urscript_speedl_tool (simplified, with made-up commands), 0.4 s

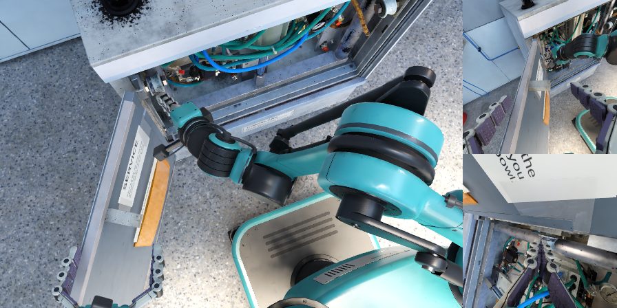R -153 852 308, -51 59 62, -22 -79 57, 0. L -184 657 -15, -5 59 80, 100 4 3, 116. Camera 1585, 0 98 21, 100 0 0

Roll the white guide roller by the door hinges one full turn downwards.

right: speedl(in_tool([-0.007, 0.090, 0.028, -0.02, 0.00, -0.01]), a=5)
right: rq_move(255)
left: speedl(in_tool([-0.001, 0.000, 0.002, 0.00, 0.00, 0.00]), a=5)
left: rq_move(0)
